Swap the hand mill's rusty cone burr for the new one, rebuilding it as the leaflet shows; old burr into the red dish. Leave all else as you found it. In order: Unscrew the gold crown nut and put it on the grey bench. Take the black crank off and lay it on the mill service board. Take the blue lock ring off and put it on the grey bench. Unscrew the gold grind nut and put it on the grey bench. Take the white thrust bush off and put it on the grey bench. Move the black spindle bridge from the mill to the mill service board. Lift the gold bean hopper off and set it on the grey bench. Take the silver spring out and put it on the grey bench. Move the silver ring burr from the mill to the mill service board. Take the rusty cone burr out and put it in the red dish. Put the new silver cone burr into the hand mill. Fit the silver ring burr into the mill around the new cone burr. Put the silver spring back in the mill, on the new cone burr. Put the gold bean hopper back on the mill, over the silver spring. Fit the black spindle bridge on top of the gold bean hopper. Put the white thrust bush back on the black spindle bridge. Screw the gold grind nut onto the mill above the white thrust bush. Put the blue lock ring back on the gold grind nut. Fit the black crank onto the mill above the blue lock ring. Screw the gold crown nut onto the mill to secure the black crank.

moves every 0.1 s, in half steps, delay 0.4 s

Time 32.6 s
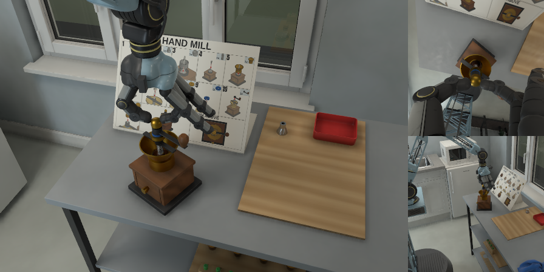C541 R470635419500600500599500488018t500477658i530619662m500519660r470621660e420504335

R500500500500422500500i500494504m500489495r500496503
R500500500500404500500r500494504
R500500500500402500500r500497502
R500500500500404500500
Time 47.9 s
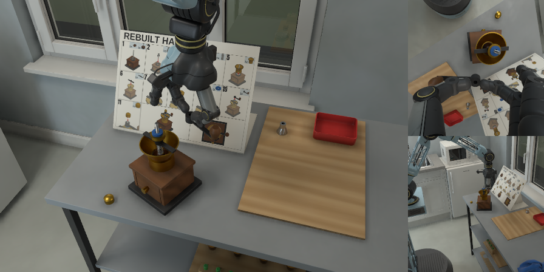C541 R492633420494600506437492577016t500478658i530595676m500518660r470594677e452505325

R598560502500526497500
R596566503499526498500
R593570503497526497500
R589574504497526497500
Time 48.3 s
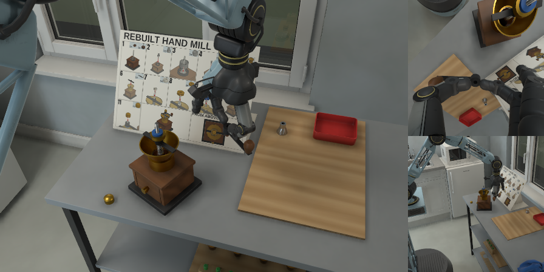C541 R513643420496600506452493588016t500478658i530595676m500518660r470594677e463514332

R583580503500526497500
R572584502500526497500
R558584501500524497500
R537574503500518497500
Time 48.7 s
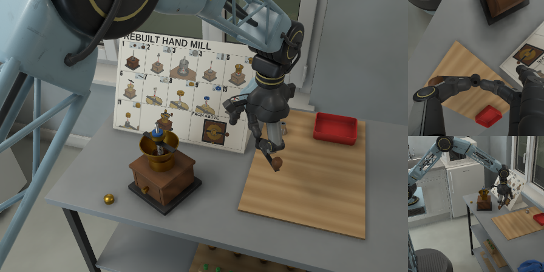C541 R532656421497600505469495595016t500478658i530595676m500518660r470594677e473526340

R520560502499514498500
R508544501499510498500
R501532502
R498524501
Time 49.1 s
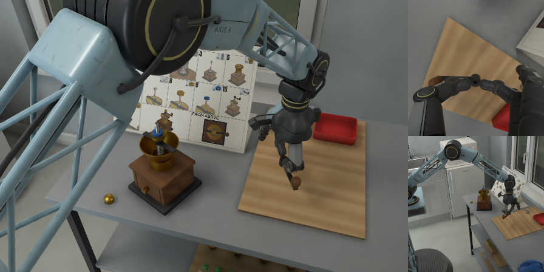C541 R547672421499600504486496599016t500478658i530595676m500518660r470594676e483539347

R497518500
R500512500
R500508500
R500506500
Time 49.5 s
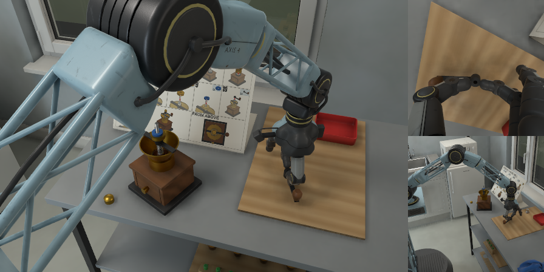C541 R550682421499600503494497600016t500478658i530595676m500518660r470594676e485546350

hold
hold
hold
Rt500503498m500495498
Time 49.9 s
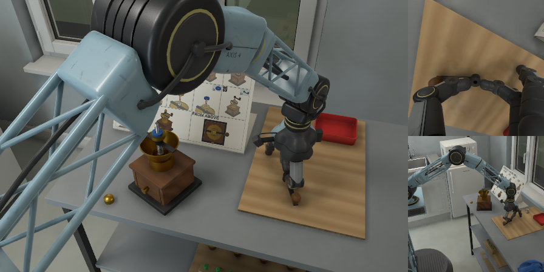C541 R550685421500600503494497600016t500478658i530595676m500518660r470594676e486548351

R500502500t500500501m500499500
Rt500499500m500501500
hold
Rt500498500m500502500
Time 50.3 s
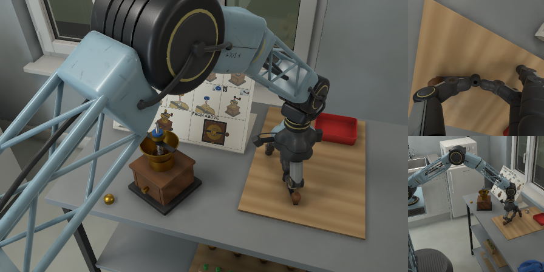C541 R550685421500600503494497600016t500478658i530595676m500518660r470594676e486548351

Rt500498500m500502500
Rt500494500m500505500
Rt500495500
R499496498t500497500i500512494r500513494
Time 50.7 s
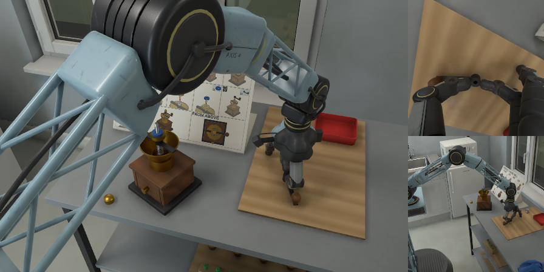C541 R550686421500600503494497600017t500478658i530595676m500518660r470594676e486548351

R500492500i500517491r500517491
R500484500496500501500t500501500i500521487r500517490
R500478500493500501500t500502500i500515489m500499500r500515490
R496466501494504499500i500513490r500514489
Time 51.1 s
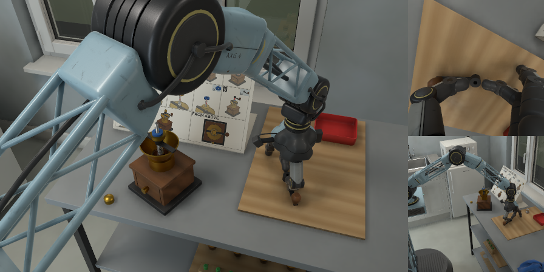C541 R550686421500600503494497600026t500474658i530595676m500522660r470594676e486548351

R490452501497510500500t500502500i500509493r500511491
R473432499499516498500
R456422497500520500500i500502498
R433416498500524500500r500505496
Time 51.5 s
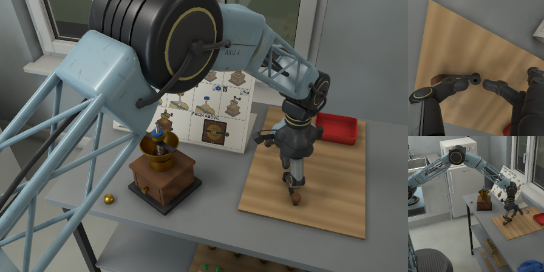C541 R550683421499600501493499600027t500473658i530615665m500524660r470613666e485547351

R419418497498526501500r500505496
R408424499498526501500i500503497
R402430498498526501500r500501499
R398436496498526501500r500501499
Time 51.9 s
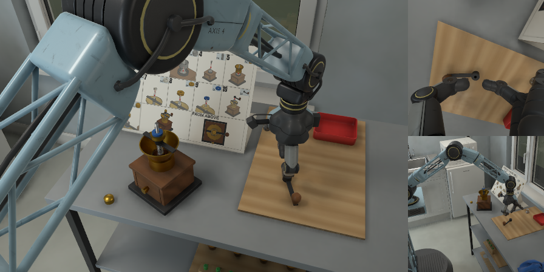C541 R545671421500600500503500600024t500475658i530624657m500523660r470621661e478539350

R395440496498528501500e418444483
R394444498498528501500
R391446497498526501500
R391448497498526501500
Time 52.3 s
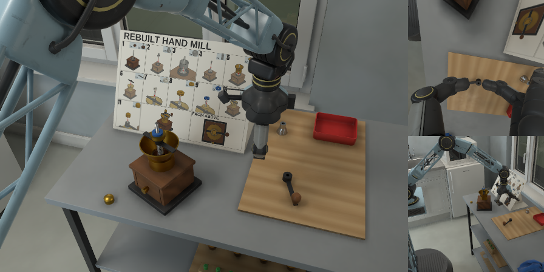C541 R528656421500600501521499598024t500475658i530622660m500523660r470624658e464525346

R391450497498526501500
R389454499498526501500
R391458497498526501500
R401462497498524501500
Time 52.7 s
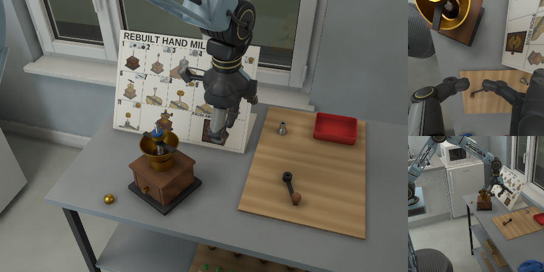C541 R507644420501600501540499592024t500475658i530622660m500523660r470623658e448513341

R414468496498520501500
R435476497498516501500
R455486499498510501500
R476498499
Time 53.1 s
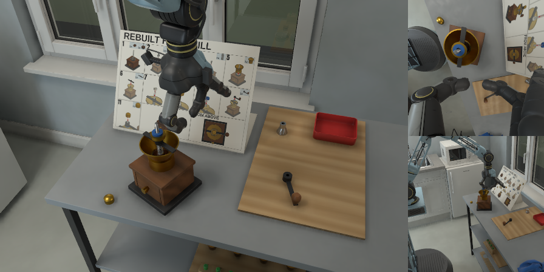C541 R485635420501600501556499583024t500475658i530622660m500523660r470623658e434505334

R492510499500502503500
R500514500
R501510502500500500500
R500504500
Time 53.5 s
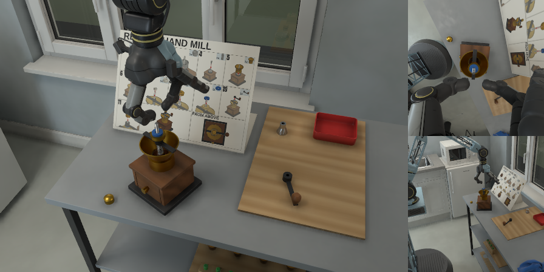C541 R471630419501600500566499576024t500475658i530622660m500523660r470623658e427501329

hold
R502500499
hold
hold
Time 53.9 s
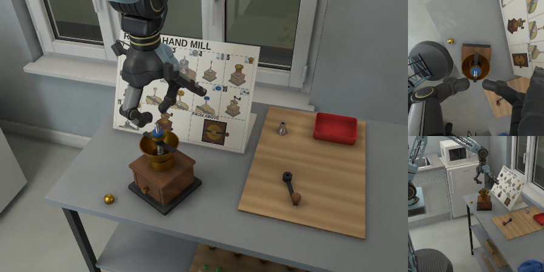C541 R470632419500600500566500575024t500475658i530622660m500523660r470623658e427502330

hold
R500510500
R500522500
R498540501
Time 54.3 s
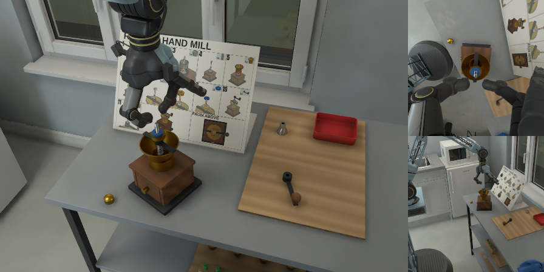C541 R470632419500600500566500575024t500475658i530622660m500523660r470623658e427502330

R498550501
R500546500
R500534500t500502500i500503497m500498500
R499518498t500501500m500499500
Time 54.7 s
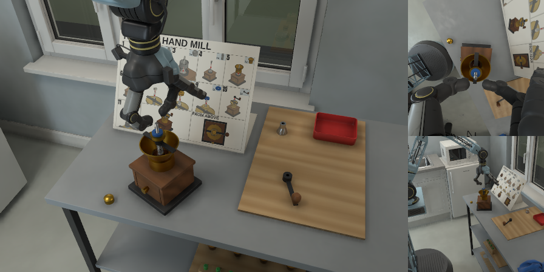C541 R470635419500600500566500575024t500475658i530622660m500523660r470623658e427502331

R499510498t500502499i500502498m500497499r500500499
Rt500501500i500503497m500499500r500501498
R500502500
Rt500501499i500503497m500497499r500503497
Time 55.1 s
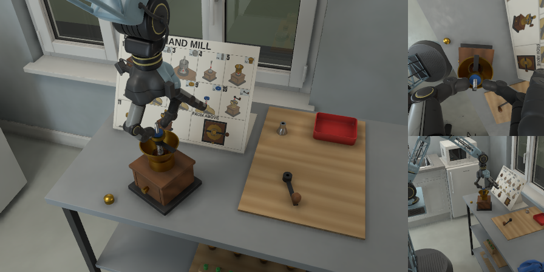C541 R470643420500600500566500575023t500476658i530622660m500522660r470623658e428505336

R500500500t500501500i500504496m500499500r500505495
Rt500504500m500496500
Rt500501500m500499500
Rt500502499i500503497m500497499r500504497
